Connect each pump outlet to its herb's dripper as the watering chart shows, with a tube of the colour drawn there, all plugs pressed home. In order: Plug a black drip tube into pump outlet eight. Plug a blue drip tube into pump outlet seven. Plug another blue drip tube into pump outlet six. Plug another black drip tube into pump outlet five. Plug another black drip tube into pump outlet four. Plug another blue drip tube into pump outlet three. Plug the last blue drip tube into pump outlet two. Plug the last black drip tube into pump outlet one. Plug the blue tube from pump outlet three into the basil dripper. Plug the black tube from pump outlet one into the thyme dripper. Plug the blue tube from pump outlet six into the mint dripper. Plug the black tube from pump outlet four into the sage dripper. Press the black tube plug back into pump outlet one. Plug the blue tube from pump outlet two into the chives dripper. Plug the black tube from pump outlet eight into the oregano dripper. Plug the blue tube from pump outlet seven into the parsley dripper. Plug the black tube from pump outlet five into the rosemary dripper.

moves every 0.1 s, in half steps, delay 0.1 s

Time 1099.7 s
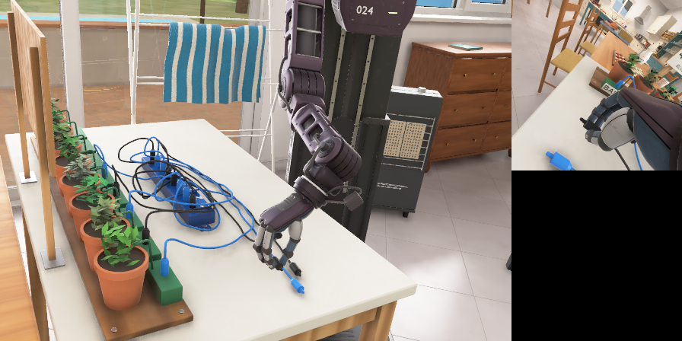C524 R520620428499599487407494464010t512529604i520551605m506551605r492536547l482535542e530566509

hold
R502480510498498500500
R502464518498494502500
R502462522496482504500
R502470520496470506500t501511497i499495498
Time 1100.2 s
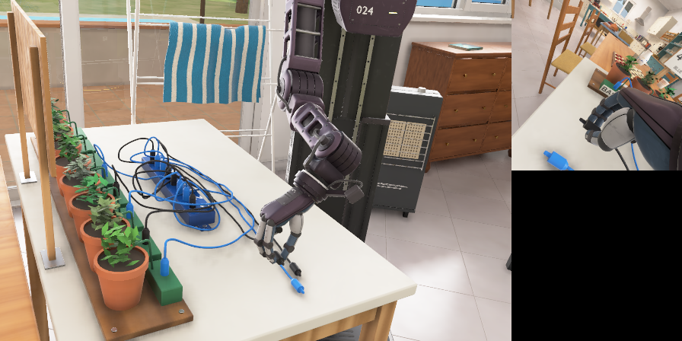C524 R521616430499599486408493462010t512529604i520551605m506551605r492536547l482535542e529569514

R500476518494462508500t501513496i499494498m499494497
R500478516494460510500t501511497i499495498m499495498
R500480514494462510500t501510497
R502482514494462510500t501509497
R502484514492462512500e448502536
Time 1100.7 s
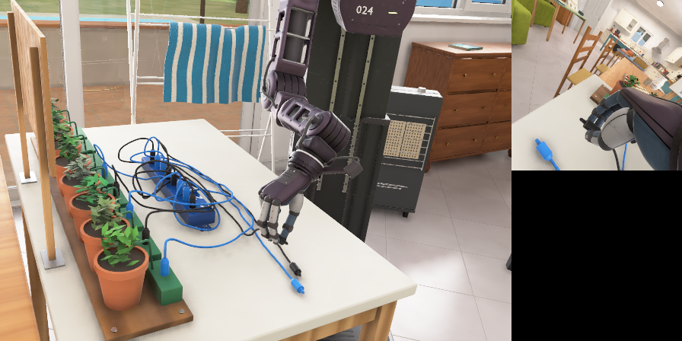C524 R520611433497598481423485438010t512529604i520551605m505551605r492536547l482535542e521572523

R500486516492462512500
R498486514494464512500t501510497
R498486514496464514500
R500486514496462516500m500496498
R500486516496462516500
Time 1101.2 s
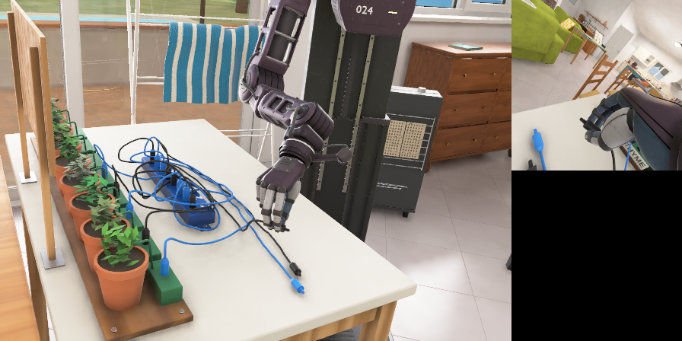C524 R520607437493596474449474418010t512529604i519551605m505551605r492536547l482535542e509572531

R498486516498464516500
R496486516498466516500
R498488518500466518500
R498488520502464520500
R498486520502464520500
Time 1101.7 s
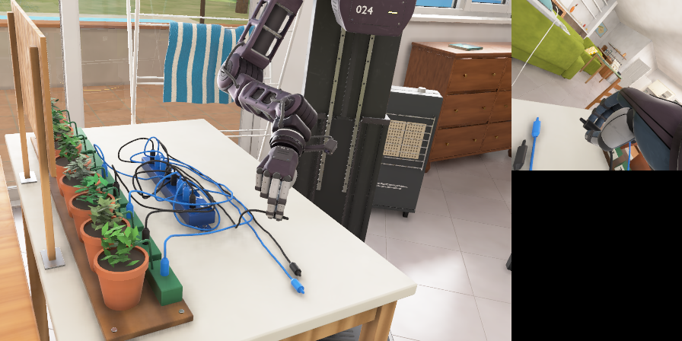C524 R519603441488594469481468407010t512529604i519551605m505551604r492536547l482535542e496568536

R496486520504466520500
R496488524506466520500
R496490526508468520500m500495498e444458498
R494490530508468520500i500496499m500496498
R494490532510468520500t501511496i499495498m500495498
